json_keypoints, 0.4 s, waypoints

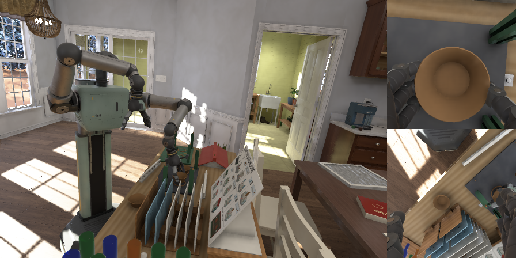R 408 53 386, 0 0 -100, 0 100 0, 126, tips 0 -75 145, 23 74 147, 0 74 147, -23 74 147. L 531 289 60, 26 22 -94, 65 -76 0, 76, tips 0 50 145, 23 -45 146, 0 -44 147, -23 -34 146. Base. Camera 1440 -510 709, -69 67 -27, 68 73 9
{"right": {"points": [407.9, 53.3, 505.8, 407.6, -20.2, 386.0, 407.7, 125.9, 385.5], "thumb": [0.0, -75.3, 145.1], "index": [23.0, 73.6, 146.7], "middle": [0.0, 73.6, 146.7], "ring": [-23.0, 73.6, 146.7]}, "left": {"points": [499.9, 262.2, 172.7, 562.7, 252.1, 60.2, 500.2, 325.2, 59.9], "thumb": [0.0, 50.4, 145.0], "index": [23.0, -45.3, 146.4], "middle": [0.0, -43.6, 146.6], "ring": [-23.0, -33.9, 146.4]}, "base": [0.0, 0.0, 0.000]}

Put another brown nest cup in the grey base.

{"right": {"points": [407.9, 52.3, 505.7, 407.7, -21.0, 385.8, 407.9, 125.1, 385.5]}, "left": {"points": [499.3, 262.6, 170.8, 557.2, 258.5, 58.2, 503.9, 319.9, 57.8], "thumb": [0.0, 37.3, 145.2], "index": [23.0, -34.3, 145.7], "middle": [0.0, -31.3, 145.4], "ring": [-23.0, -32.6, 146.3]}, "base": [0.0, -0.2, 0.000]}
